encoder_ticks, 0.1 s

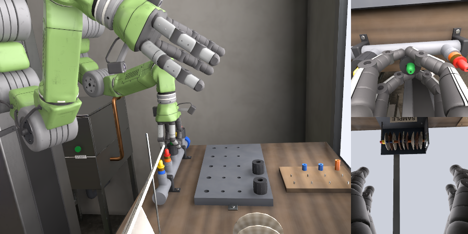R joints 30 -3 57 98 68 -124 -61, 568 -362 368, 82 0 -57, 0 100 0, 126, tips 18 -74 147, 18 74 147, -18 74 147, -18 -74 147. L joints -23 -43 88 59 131 133 -120, 388 64 72, -1 0 -100, -8 -100 0, 0, tips 24 0 140, 18 -14 146, -18 3 140, -18 11 145. Torso joints 714. Base. Camera 613 -795 409, -22 94 -26, 97 20 -10
2392,2015,2695,3162,2820,638,1356,126,18,-74,147,18,74,147,-18,74,147,-18,-74,147,1781,1564,3049,2719,3540,3558,685,0,24,0,140,18,-14,146,-18,3,140,-18,11,145,714,0,0,2048

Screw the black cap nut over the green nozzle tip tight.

2393,2014,2694,3163,2820,639,1355,126,18,-74,147,18,74,147,-18,74,147,-18,-74,147,1779,1564,3057,2716,3541,3556,659,2,18,12,144,18,-7,143,-18,-9,144,-18,8,143,715,0,0,2048
